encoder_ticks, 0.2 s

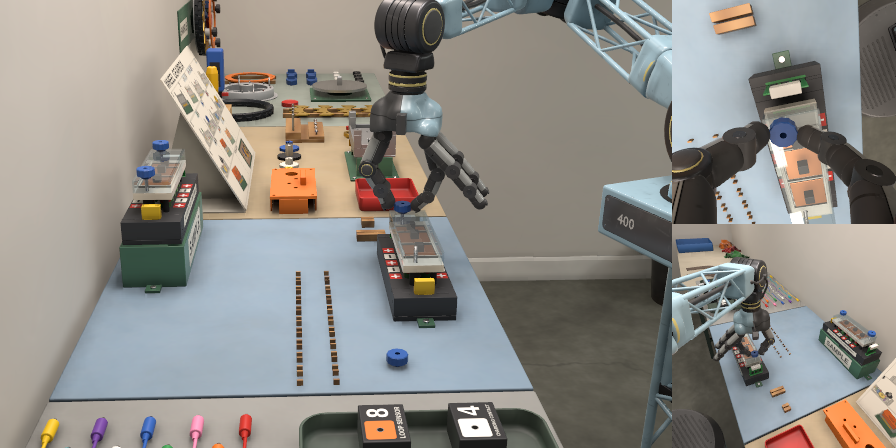R joints 102 71 97 129 -71 83 -117, 433 -290 121, 0 0 -100, -82 58 0, 24, tips 0 -25 176, 30 124 157, 0 22 179, -30 125 157. Torso joints 476. Camera 1043 862 558, -37 -86 -35, -92 39 0
3205,2852,3157,3521,1245,2995,718,24,0,-25,176,30,124,157,0,22,179,-30,125,157,476

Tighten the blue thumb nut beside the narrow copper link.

3207,2831,3145,3521,1255,2974,829,8,0,-19,173,30,120,161,0,12,175,-30,120,161,477
